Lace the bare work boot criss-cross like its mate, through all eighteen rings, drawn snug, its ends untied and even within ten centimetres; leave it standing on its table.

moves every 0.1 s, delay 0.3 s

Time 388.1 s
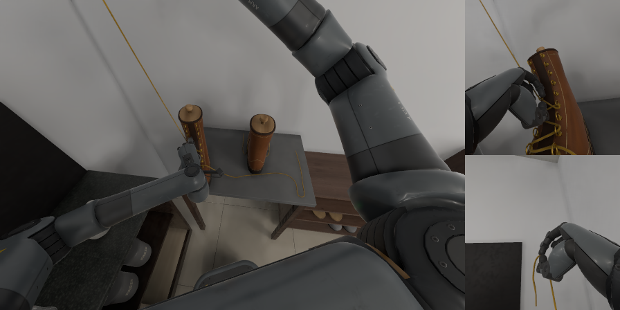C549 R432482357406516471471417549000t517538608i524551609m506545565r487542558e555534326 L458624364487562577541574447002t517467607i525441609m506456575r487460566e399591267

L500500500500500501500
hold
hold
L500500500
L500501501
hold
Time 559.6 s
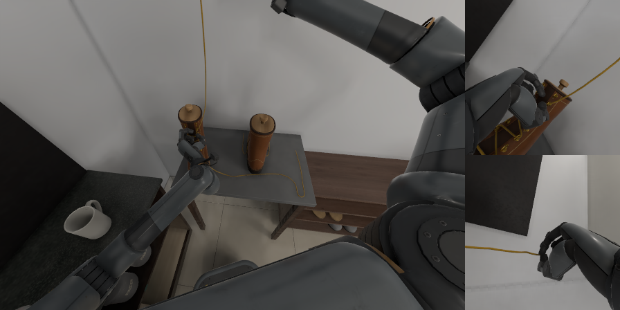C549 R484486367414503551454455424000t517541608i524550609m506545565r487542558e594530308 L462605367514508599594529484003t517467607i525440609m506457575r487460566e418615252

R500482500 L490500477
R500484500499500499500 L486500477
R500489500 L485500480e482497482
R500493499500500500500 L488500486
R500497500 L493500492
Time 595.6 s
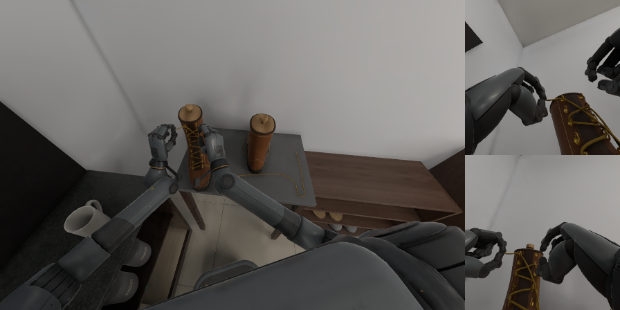C549 R471603362444518581524410537003t517533607i525560609m506544575r487540567e567622267 L442598369538484591520598509000t517460608i524449610m506455565r487458558e402608248

hold
Rt500501500i500499500
R500501501498500502500t500502499i500498499
R500501502496499504500t501504498i500496498m500500498r500500498
R500503503492498508500t500501500i500499500m500500501r500500499
R501504504489498511500t501502499i500498499m500500499r500500498
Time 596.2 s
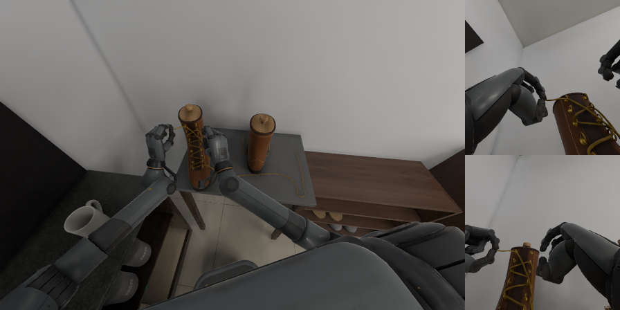C549 R474603361444518581524410537003t517533607i525560609m506544575r487540567e570622265 L441598369538484591520598509000t517460608i524449610m506455565r487458558e401608247

R501505504488498512500t500502500i500498500m500500497r500500497
R500505504487498513500t500499501i500500501m500500501r500500501e496501498
R501505505487498513500e496501499
R501505505487497513500i500502501
R501506505487497513500
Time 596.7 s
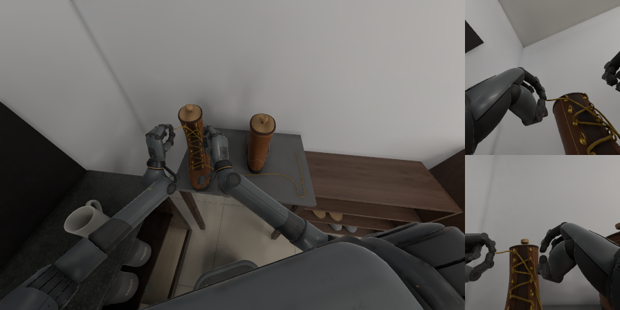C549 R474605363438520576537422551000t518536606i525557608m506544573r487540565e568623263 L441598369538484591520598509000t517460608i524449610m506455565r487458558e401608247

R500505505487498513500
R500505505487498513500
R501505505487497513500
R501506505487497513500
R501506505487497513500
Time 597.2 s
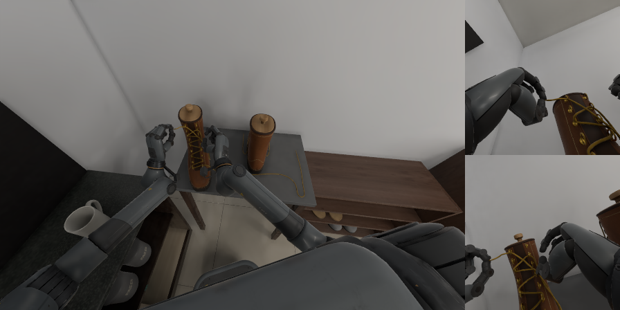C549 R473608365430521568551448568000t517535607i525558609m506544575r487540567e565623263 L441598369538484591520598509000t517460608i524449610m506455565r487458558e401608247

R500506504487497513500
R500505504487498513500
R500505504488498511500
R500504504491498509500
R501502503494499506500
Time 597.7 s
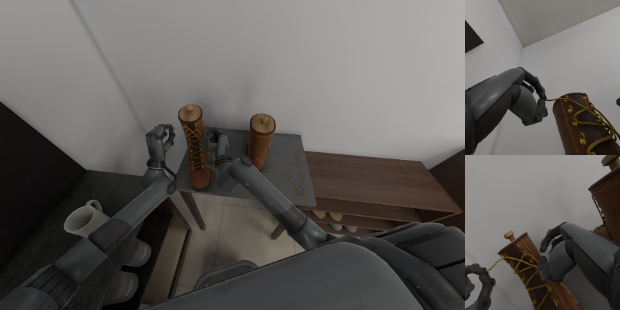C549 R473612367422517560557481580000t517535608i525558609m506544575r487540567e566623264 L441598369538484591520598509000t517460608i524449610m506455565r487458558e401608247

R501501501497499503500
hold
hold
hold
R497501501
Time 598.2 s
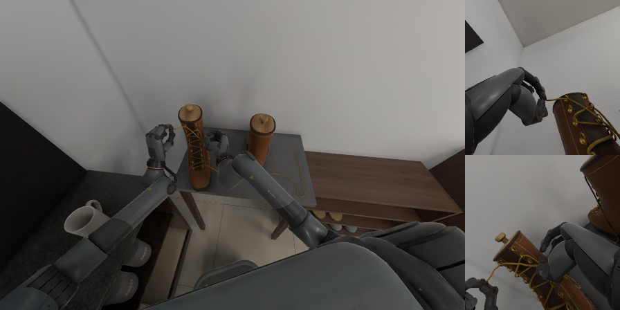C549 R473613369418514555556501583000t517535608i525558609m506544575r487540567e567622267 L441598369538484591520598509000t517460608i524449610m506455565r487458558e401608247

R494501503
R490502505
R489502507500500499500
R490502506
R492501505
R495501503
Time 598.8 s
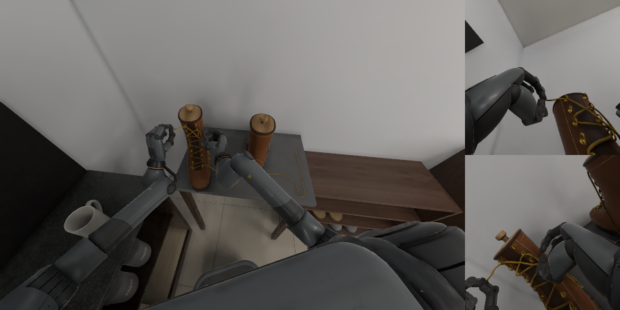C549 R471614370418514555556501583000t517535608i525558609m506544575r487540567e564622268 L441598369538484591520598509000t517460608i524449610m506455565r487458558e401608247

R497500502
hold
hold
hold
hold
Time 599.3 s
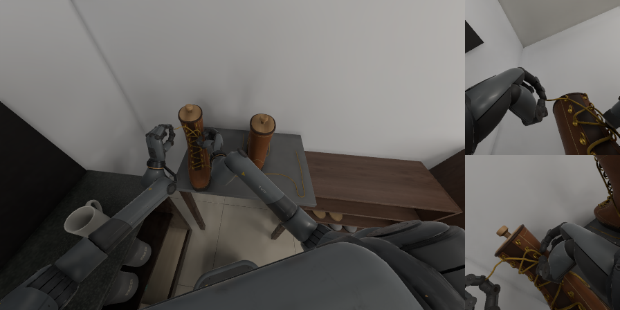C549 R467615373418514555556501583000t518535607i525558609m506544575r487540567e561622271 L441598369538484591520598509000t517460608i524449610m506455565r487458558e401608247

hold
Rt500502501i500497500
Rt500505500i500495500
hold
Rt500504500i500495500
Rt500503500i500495499
Rt500503500i500495499
Rt500505500i500494498
Rt500502499i500497498m500500499
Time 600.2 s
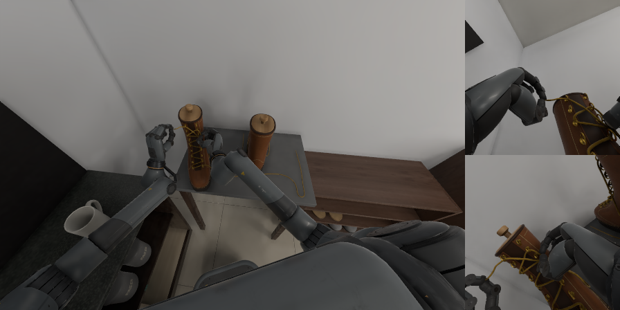C549 R467615373418514555556501583000t518539608i524553610m506544575r487540567e561622271 L441598369538484591520598509000t517460608i524449610m506455565r487458558e401608247

Rt500505497i499494496m500500497r500500498
Rr500500497
Rm500500497
Rm500500497r500500497
Rm500500497r500500497
Rm500500497
R501500499m500500497r500500497
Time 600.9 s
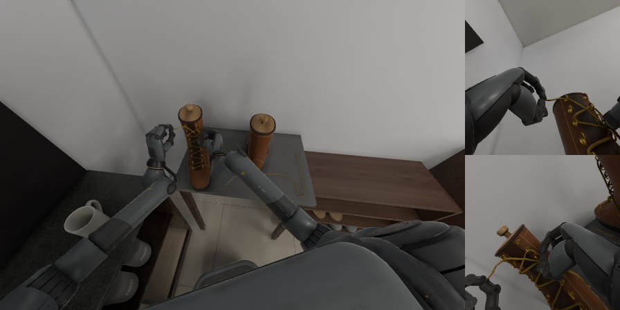C549 R467615373418514555556501583000t517540608i524552610m506544572r487540564e561622271 L441598369538484591520598509000t517460608i524449610m506455565r487458558e401608247

R503499498m500500497
R505498495m500500497r500501498
R506497492 L499498499
R503495489m500501498r500501499 L496495498501500501500
R499493489r500501499 L493491496501500503500
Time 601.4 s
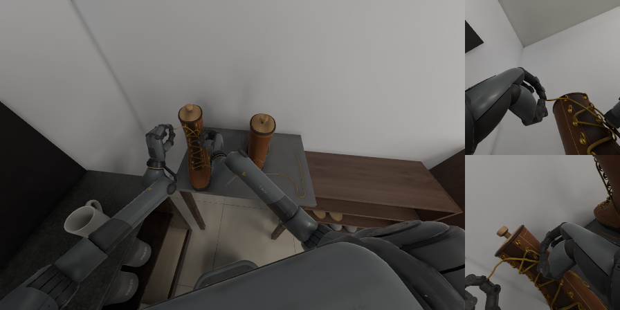C549 R468614372418514555556501583000t517540608i524552610m506544567r487540560e562622271 L441598369538484591520598509000t517460608i524449610m506455565r487458558e402608247

R497493491r500501499e496502493 L491483495502500506500
R496495494e495502494 L489476494503500509500
R497498497e497501498 L490467493505501512500
R499499499e499501500 L493461493505501515500
L495457494506501516500
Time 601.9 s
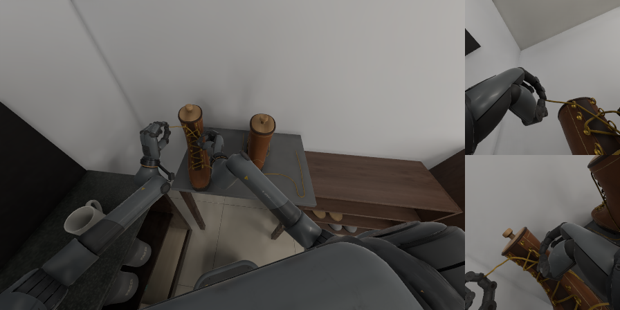C549 R468611367418515555556501583000t517540608i524552610m506545565r487542558e563623267 L438592367539485591513598511000t517460608i524450610m506455565r487458558e398606245

L496455495506501517500
L497455495506500518500e478469500
L499454495507500518500e480467501
L500454496506501517500e483467502
L501455496506501517500e485467503
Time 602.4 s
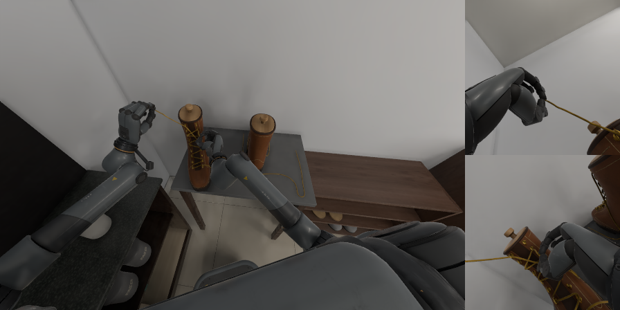C549 R468611367418514555556501583000t517540608i524552610m506545565r487542558e562623267 L434570364544487589485596521000t517460608i524450610m506455565r487458558e386594243

L501454496506501517500e486465503
L501454497506501517500e488463504
L502454497506501516500
L502454498506500516500
L503454498506500515500
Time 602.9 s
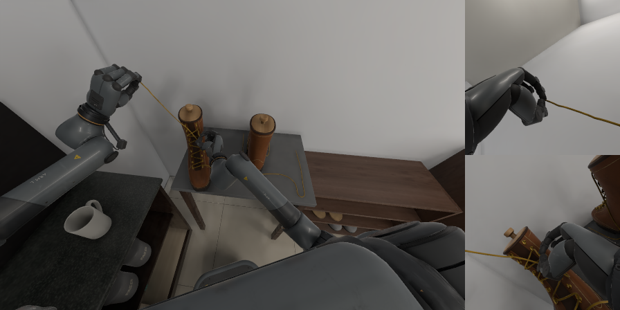C549 R468611367418514555556501583000t517540608i524552610m506545565r487542558e562623267 L435545361548492587455583533000t517460608i524450610m506455565r487458558e377576244

L503454498505501514500
L503454499505501514500
L503455499505501513500
L503461499504500511500
L503470499502500508500
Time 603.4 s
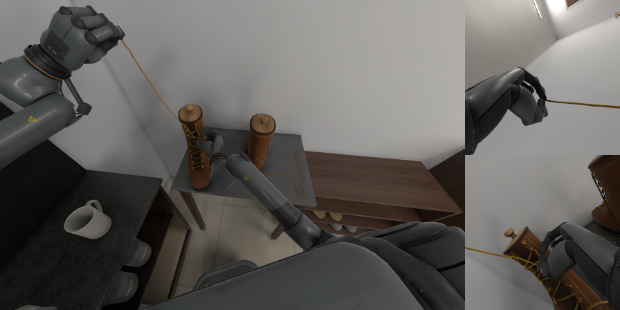C549 R468611367418514555556501583000t517540608i524552610m506545565r487542558e562623267 L436520360551497586434563541000t517460608i524450610m506455565r487458558e374557247

L502481499501500505500
L500491500501500502500
hold
hold
hold
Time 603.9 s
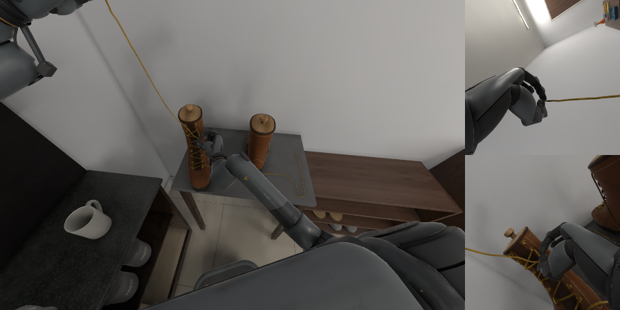C549 R468611367418514555556501583000t517540608i524552610m506545565r487542558e562623267 L438504360551500586425549544000t516461608i524449610m506455565r487458558e375544251

hold
hold
L500499500
L500498500500500501500
L500497500
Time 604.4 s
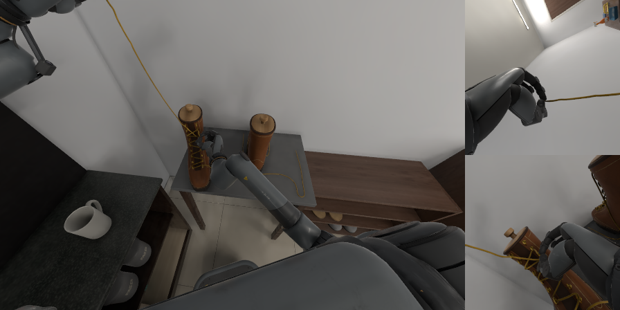C549 R468611367418514555556501583000t517540608i524552610m506545565r487542558e562623267 L438504360551500586425549545000t516461608i524449610m506455565r487458558e375543251

L501496499
L501496499
L500496500
L500496500
L501496500
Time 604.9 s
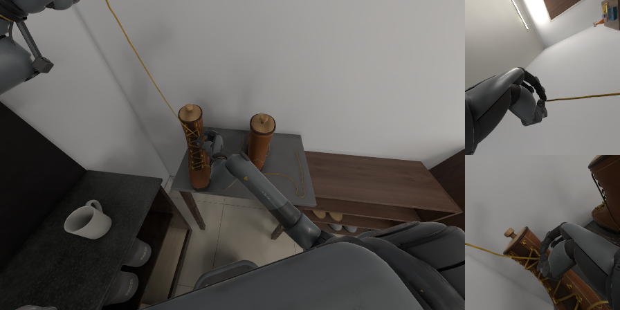C549 R468611367418514555556501583000t517540608i524552610m506545565r487542558e562623267 L438503360551500586425548545000t516461608i524449610m506455565r487458558e375543251

L500497500
L500497500
L500496500
L500496500
L500496499
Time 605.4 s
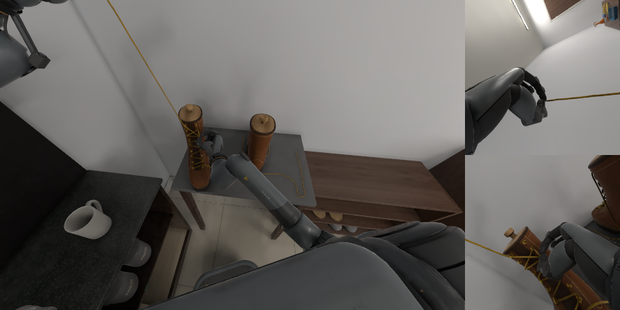C549 R468611367418514555556501583000t517540608i524552610m506545565r487542558e562623267 L438501360551500586425548545000t516461608i524449610m506455565r487458558e376542252

L501496499500500501500
L500500500500500500500
L500502500
hold
hold
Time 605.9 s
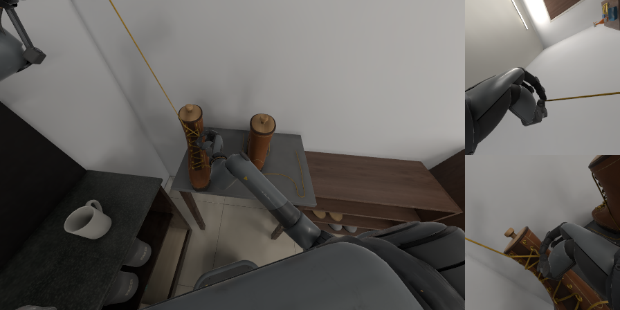C549 R468611367418514555556501583000t517540608i524552610m506545565r487542558e562623267 L438499360551501586424548545000t516461608i524449610m506455565r487458558e376541252

hold
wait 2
R499499499501503500500e495501498 L500497500500501501500
R498498498501506500500e490502496 L500495500
R496496497502511501500e482503494 L501495499499500501500
R495494496503515501500e476503496 L501494499
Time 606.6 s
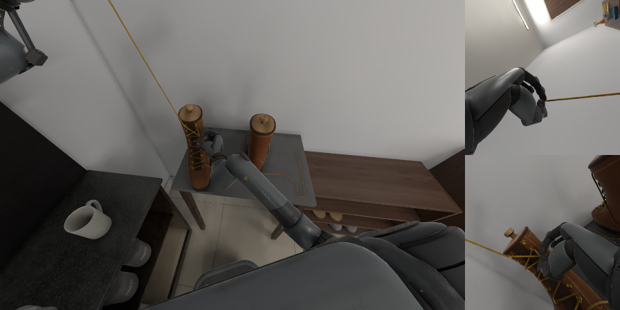C549 R468611367418514556556501583000t517540608i524552610m506545565r487542558e562623267 L438500360551501586425548545000t516461608i524449610m506455565r487458558e376541252

R493492495503517501500e475501503 L500494499
R492491496503518501500e476498512 L500495499
R491491498504519501500e475494521 L500492500
R490490499504518501500e474491526 L500488500500500501500
R490490500503516501500t501502498i500498497m500499503r500500502e473489525 L501489500
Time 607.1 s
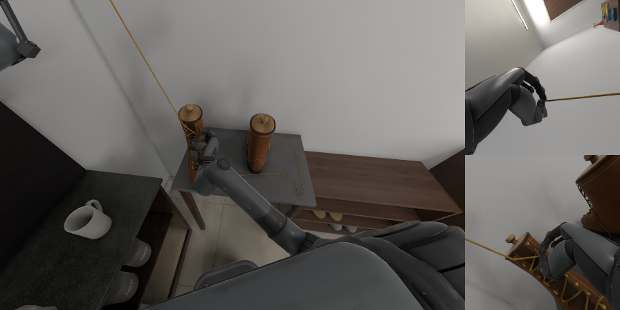C549 R466608366434511574574498567000t517540608i524552610m506545565r487542558e553624266 L438497360552502586424548545000t516461608i524449610m506455565r487458558e376539253

R490490500503514501500t501497499i501504498m500500506r500499505e475489522 L501493500
R492492500502510501500t501493500i501508499m500500506r500498508e482491517 L500496499
R495495499501505501500t501492501i501507500m500500506e491494512 L499498499
R500499496500502500500t500495501m500499505e500497508 L500497499
R504500492e507499505 L501496500
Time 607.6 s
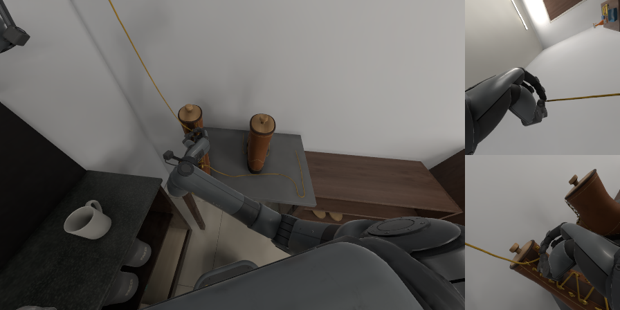C549 R462603366458504591591495542000t517539607i525554608m506544569r487541561e540620278 L438492360552503586424547545000t516461608i524449610m506455565r487458558e377537254

R508499487r500500501e513500505 L502492500
R513500482e519500506 L501487500499500501500
R518500481e522502500 L500487500
R521500483e522504494 L501490499
R519500487
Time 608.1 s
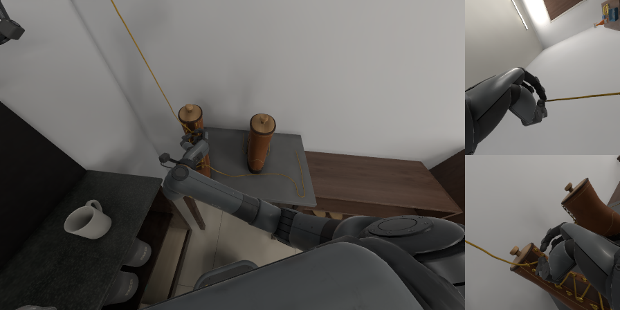C549 R464602362461504592592495539003t518533608i525560609m506543575r487540567e541618282 L438489360552503585424547545000t516461608i524449610m506455565r487458558e378536254

R515500492 L500498500
R508500496
hold
hold
hold
